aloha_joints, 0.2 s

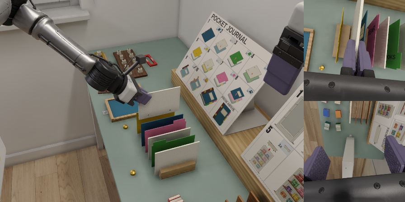R joints 102 11 -81 77 -77 97 -38, 544 33 543, -2 13 -99, 95 30 2, 94. L joints 17 86 -58 119 1 -34 -92, 422 461 198, 74 2 -67, 3 -100 0, 3. Torso joints 532. Base. Camera 229 -244 768, 23 75 -62, 96 -30 0
[0.289, 1.498, -1.011, 2.075, 0.019, -0.587, -1.603, 0.04, 1.781, 0.184, -1.409, 1.348, -1.339, 1.693, -0.667, 1.00, 0.532, 0.000, 0.000, 0.000]

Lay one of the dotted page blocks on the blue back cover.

[0.292, 1.505, -1.008, 2.081, 0.028, -0.587, -1.607, 0.00, 1.782, 0.184, -1.409, 1.347, -1.339, 1.693, -0.667, 1.00, 0.532, 0.000, 0.000, 0.000]
